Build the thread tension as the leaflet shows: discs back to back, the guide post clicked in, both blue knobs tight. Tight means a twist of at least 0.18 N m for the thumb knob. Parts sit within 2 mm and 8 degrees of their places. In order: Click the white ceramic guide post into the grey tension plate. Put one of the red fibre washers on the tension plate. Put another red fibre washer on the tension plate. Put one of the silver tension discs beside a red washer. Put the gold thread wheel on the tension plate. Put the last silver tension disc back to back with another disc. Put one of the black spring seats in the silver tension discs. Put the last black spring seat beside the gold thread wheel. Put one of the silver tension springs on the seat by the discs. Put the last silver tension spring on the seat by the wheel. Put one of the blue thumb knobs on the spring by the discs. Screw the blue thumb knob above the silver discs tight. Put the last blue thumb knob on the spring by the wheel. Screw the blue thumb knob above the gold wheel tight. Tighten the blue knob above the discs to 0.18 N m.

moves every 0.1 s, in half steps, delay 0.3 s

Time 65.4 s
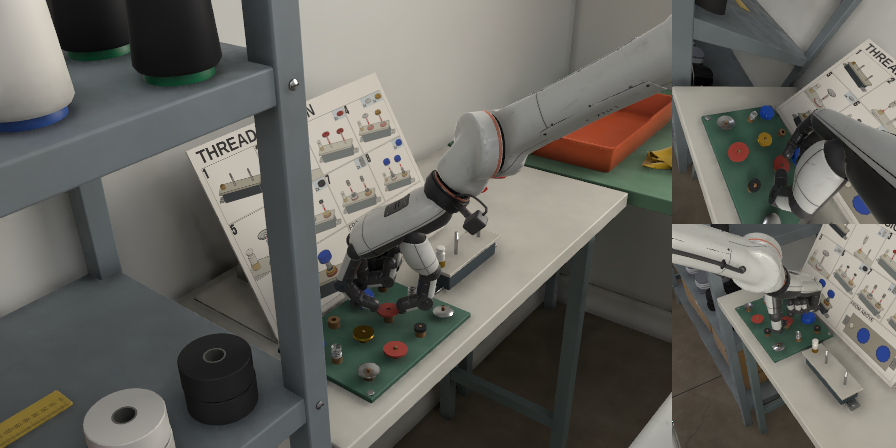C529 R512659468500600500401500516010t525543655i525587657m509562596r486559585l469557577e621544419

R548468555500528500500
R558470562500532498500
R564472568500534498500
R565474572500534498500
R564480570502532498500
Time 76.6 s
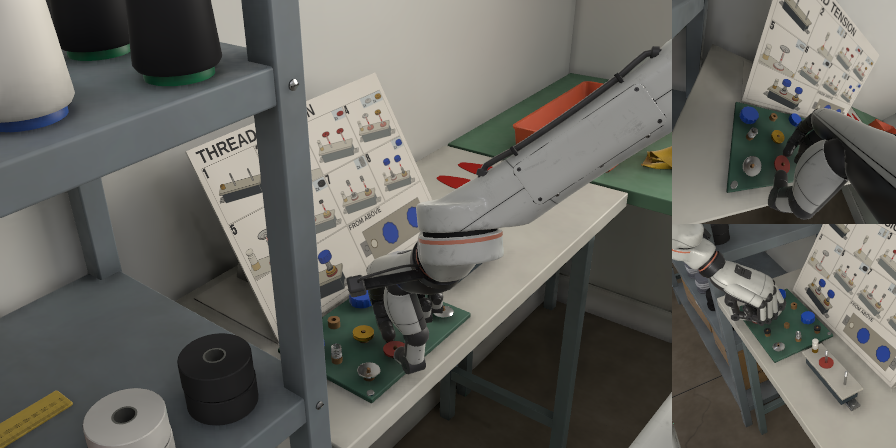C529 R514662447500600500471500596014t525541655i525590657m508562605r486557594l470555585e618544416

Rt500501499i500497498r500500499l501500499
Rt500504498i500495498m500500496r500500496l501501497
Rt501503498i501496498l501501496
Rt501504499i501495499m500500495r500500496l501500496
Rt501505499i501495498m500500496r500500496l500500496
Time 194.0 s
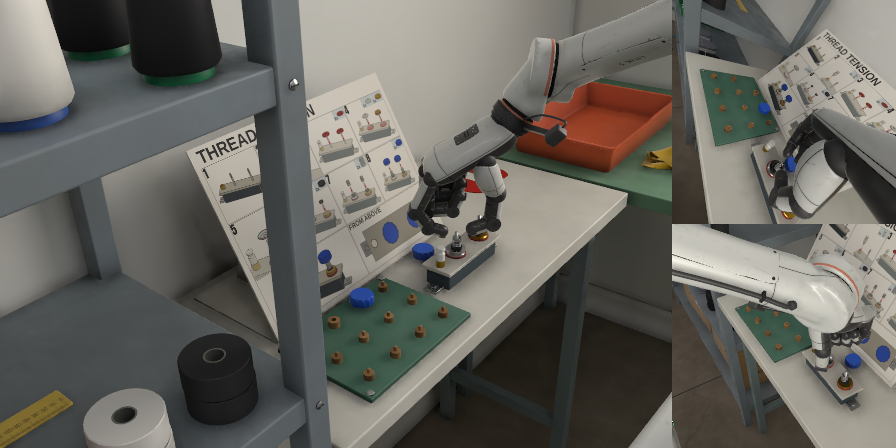C529 R541648501500600500400500502012t524542655i525589657m509562605r486557594l470556584e622544423

Rt500504500i501495500
Rt500504500i501495500
Rt500504500i500495500
Rt500504500i500494500
Rt500504500
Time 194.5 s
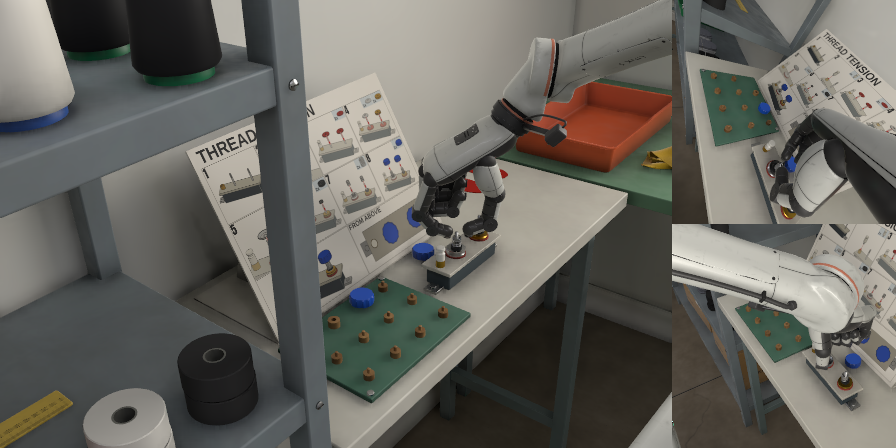C529 R541648501500600500400500502003t525547655i526581657m509562605r486557594l470556584e622544423

Rt500505499i500500499
Rt500505500
Rt500505500
Rt500502498i500496498
Rt501507495i502489495m500500496r500501496l500500497
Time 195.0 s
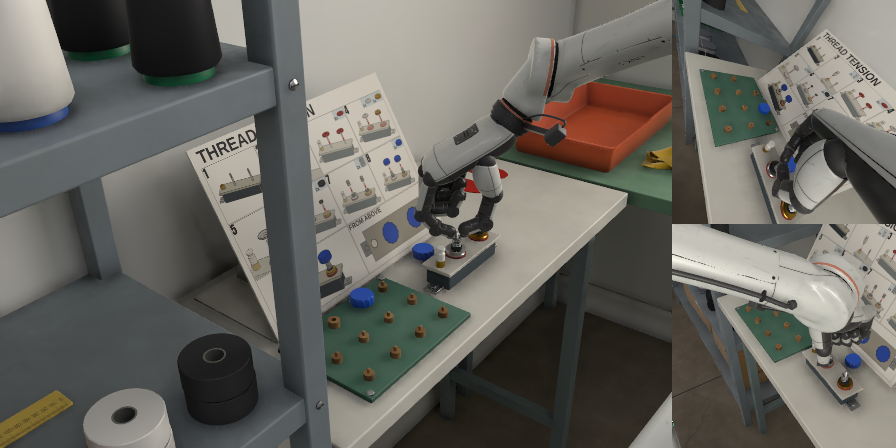C529 R541648501500600500400500502000t524553655i526577658m509562605r486557594l470556584e622544423

Rt501504497i502492497r500500496
Rt501501499i501496498r500500498
R502496498t500501500i500500499m500500502r500500502l500500501
R502490498t500500501i499502500m500500503r500500503l500500503
R502482500t500499500i499502500
R502478502502498500500t499497500i499503500
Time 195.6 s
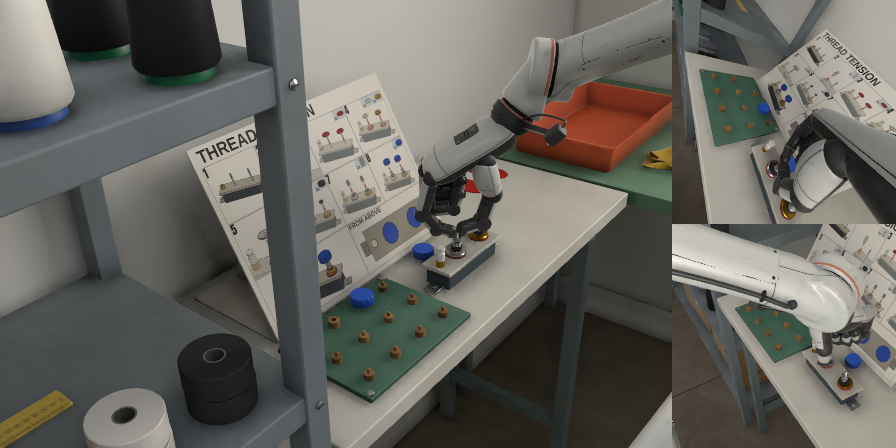C529 R541648501500600500400500502000t525556654i527576657m509562601r486557590l469556582e622544423

R498478504504492502500t500492500i499508500m500500501
R492480505506486504500t500487501i499513500l501500500
R487490511510478505500t500483503i498516500
R483500513512470505500t499485501i498515500
R481510515512466507500
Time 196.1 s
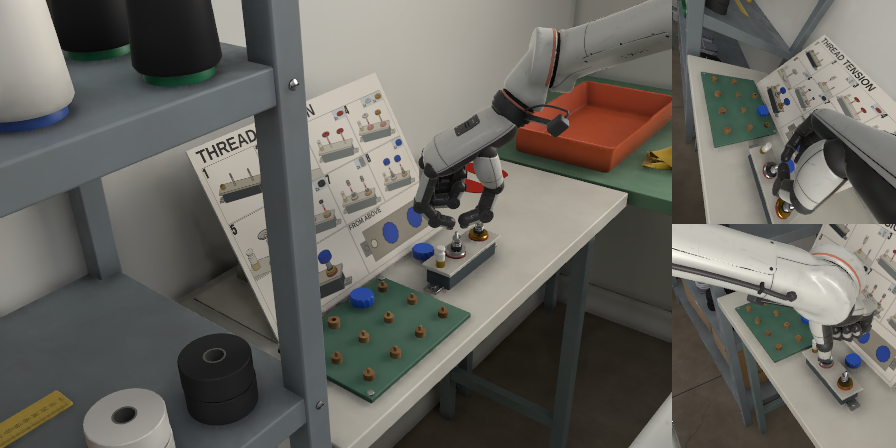C529 R541645501500600501400500501000t524554654i526579656m509562604r486557593l469556584e622544422

R483514515512468507500t499495500i499505500
R485514515514468507500t500498499
R487514513514468507500t500499499
R487516513514468507500
R487518513512468507500
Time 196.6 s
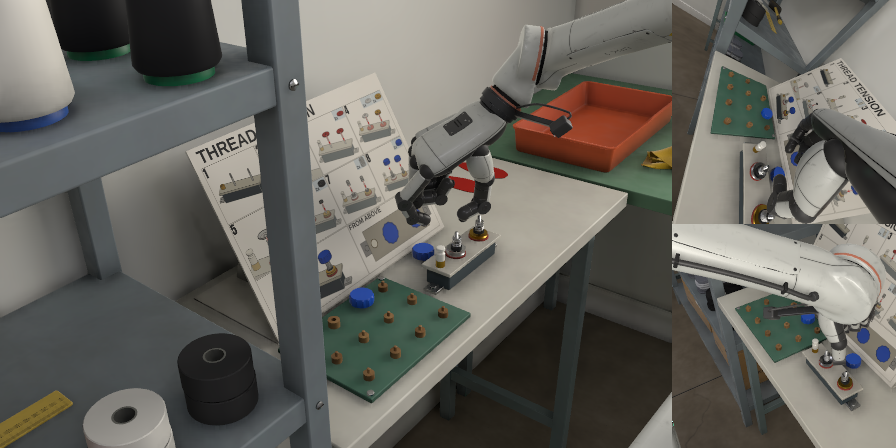C529 R536645506493599511404496473026t523533656i523600657m509562605r486557593l470556584e619545429

R487518511512468507500
R487518513514468507500
R487518513514468507500
R487520511512468507500
R489520511512470507500
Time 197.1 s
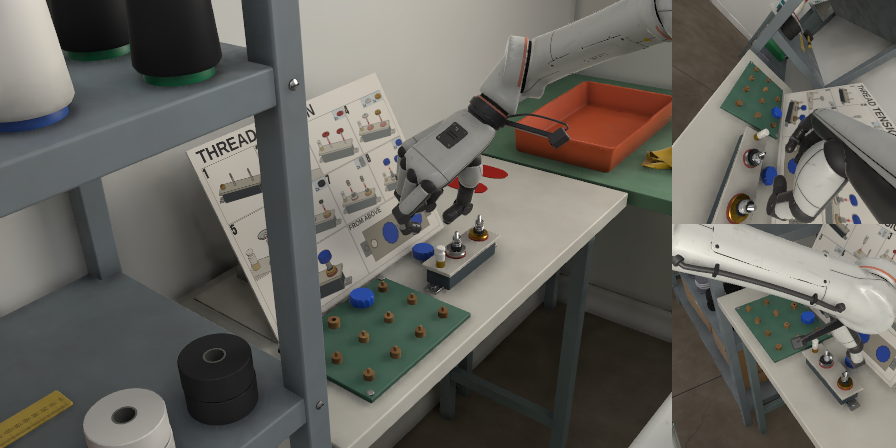C529 R531649510482596520417496444028t523532655i523601657m509562605r486557593l470556584e614547437

R491522509512472507500
R495522508508482505500
R498520504
R500510500
R500502498500500500500
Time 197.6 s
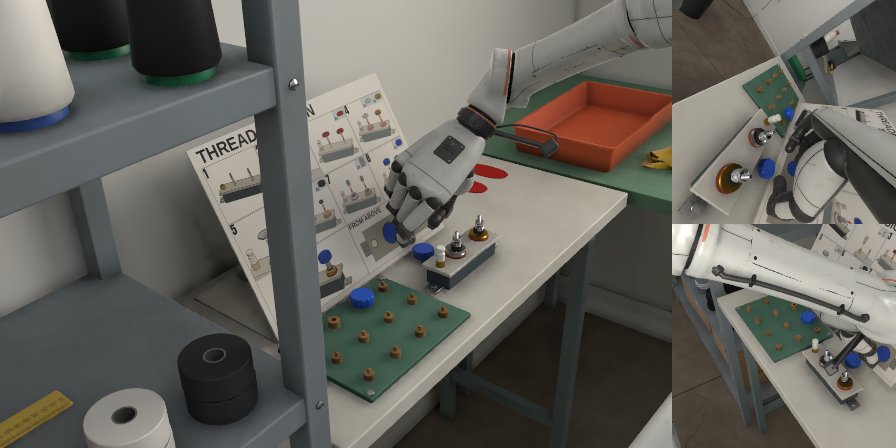C529 R527654513470592524436499423028t523532655i523601657m509562605r486557593l470556584e610550445

hold
hold
R502500500
R504504500
R504508502
R504508502
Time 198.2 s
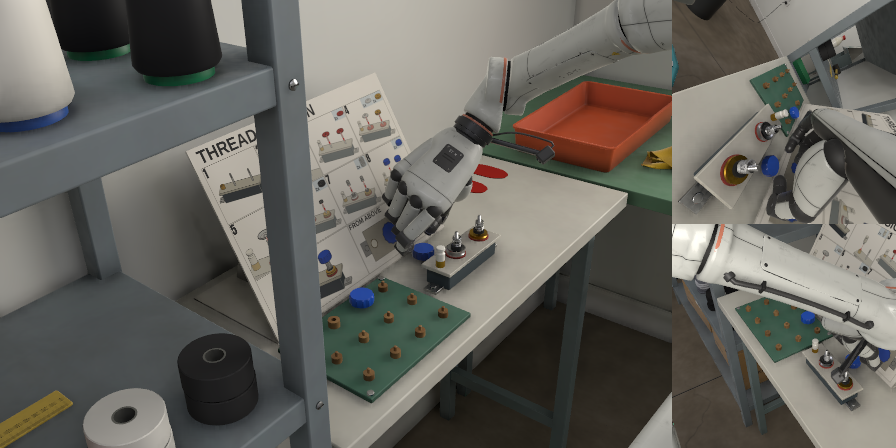C529 R526658514468591524440500420028t523532655i523601657m509562605r486557593l470556584e609551447

R504508502
R504508500
R502510500
R502510500
R502510500
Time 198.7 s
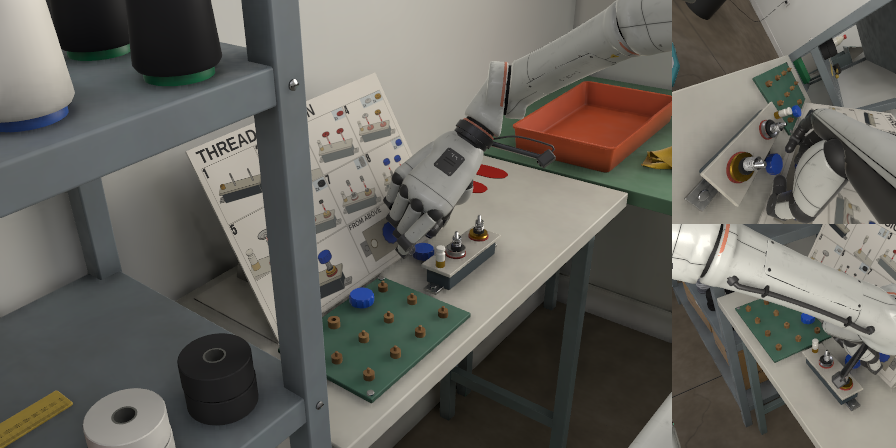C529 R527660515468591524440500420028t523532655i523601657m509562605r486557593l470556584e608552448

R502510498
R502510498
R500510498
R500508500
R502508498
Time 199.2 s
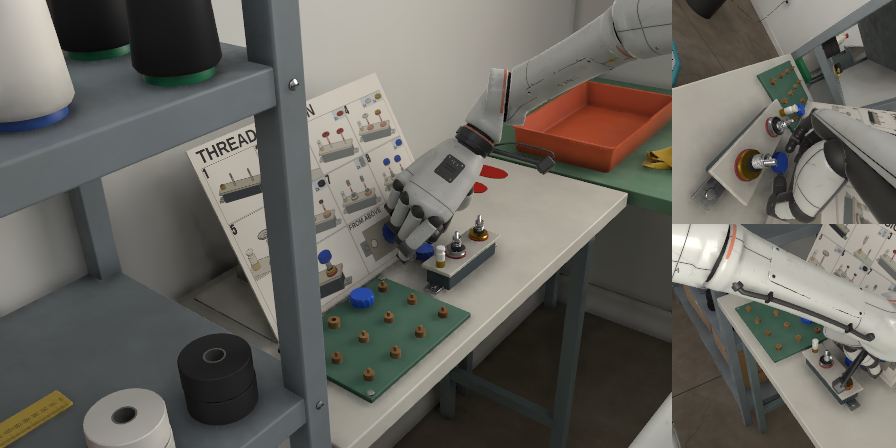C529 R527663515468591524440500420028t523532655i523601657m509562605r486557593l470556584e608553450

R502498498
hold
hold
hold
hold
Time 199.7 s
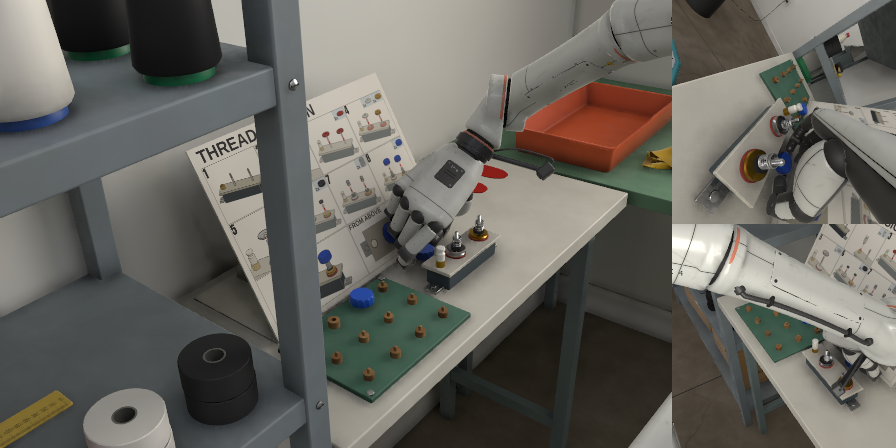C529 R527665515468591524440500420028t523532655i523601656m509562605r486557593l470556584e607553450

hold
R504498500t500504500i500498500
Rt501507500i501495500
Rt501507500
Ri501495500
R502498500i500495500
Rt500497500i499500500
Rt500500499i500498499m500500499r500500499l500500499
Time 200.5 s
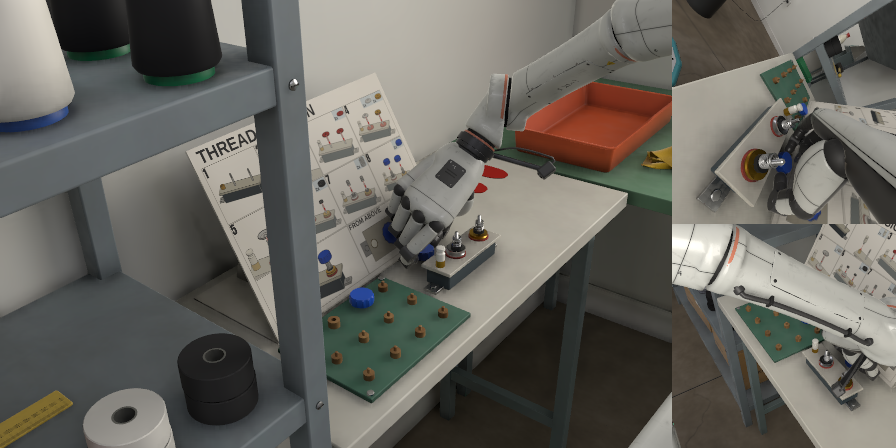C529 R527665515468591524440500420020t524538655i524597656m509562605r486557593l470556584e608553450

Rt500505498i501495498m500499495r500500496l500500496
Rt500507498i501493498l501501496
Rt500503499i500497499m500500495r500500496l501501496
Rt500503499i500497499m500500495r500500496l501501497
Rr500500496l500501497
